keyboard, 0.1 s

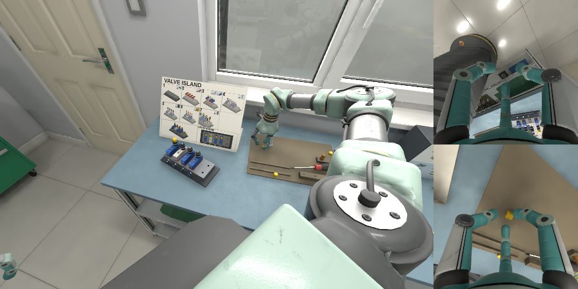R 223 581 570, 0 100 0, 98 0 -21, 30, tips 0 -23 147, 20 12 146, -20 11 147. L -454 434 32, 0 100 -1, -93 0 37, 41, tips 0 28 146, 25 -14 147, -25 -15 147. Base. Head -38 46. Camera 1394, 0 72 70, 100 0 0

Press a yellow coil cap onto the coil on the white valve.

R> a1 f5 w1
